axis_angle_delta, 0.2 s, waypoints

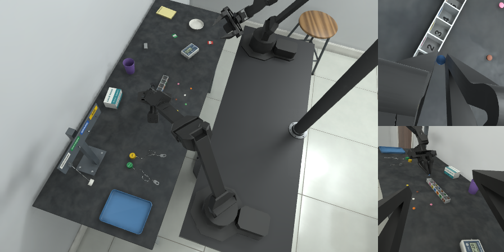R 289 -287 240, 55 83 -8, 76 -46 45, 66. L 475 56 66, 13 -54 -83, -96 -27 2, 9. Camera 180 661 1073, 9 -45 -89, -95 -31 6

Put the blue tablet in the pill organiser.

right position: 0.0 0.0 0.0; rotation: 0.88 0.37 0.29 0.1
left position: 0.7 -3.6 -0.1; rotation: 0.67 0.07 -0.74 2.9; gripper: 0.7
